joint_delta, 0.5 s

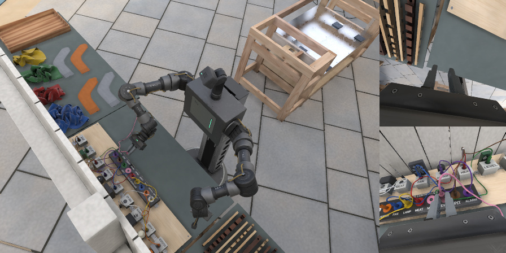R joints 97 19 -125 122 -69 -65 12, 577 -172 149, 82 3 -57, 4 -100 1, 12. L joints 124 42 -139 91 -80 39 -45, 465 429 243, -33 -6 -94, 17 -99 0, 27. Torso joints 775. Base. Camera 923 640 1745, -41 -38 -83, -77 63 9

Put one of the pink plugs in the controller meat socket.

R449393426336676446406488 L500501500500500501499500 B500500500
